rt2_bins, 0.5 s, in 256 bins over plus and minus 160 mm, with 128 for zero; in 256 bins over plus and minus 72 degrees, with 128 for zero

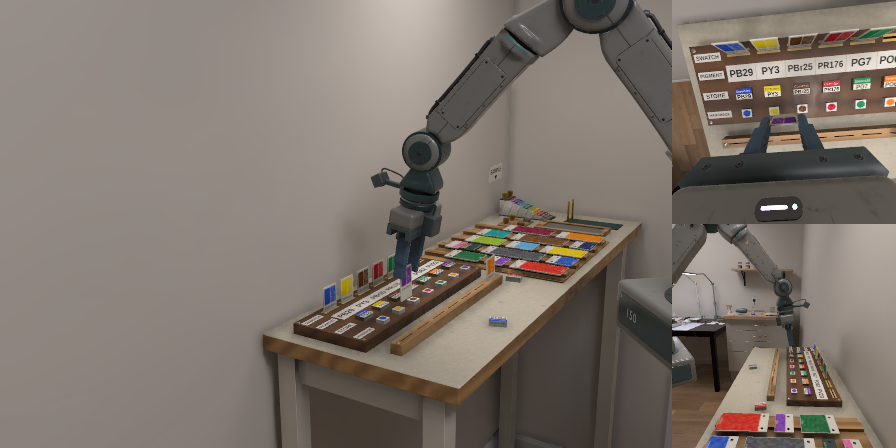R 530 -209 80, 14 -11 -98, -64 -77 0, 39. Base. Camera 756 1027 491, -8 -96 -25, -100 9 -2

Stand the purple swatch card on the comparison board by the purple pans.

0 87 16 128 127 126 128 175 128 128 128
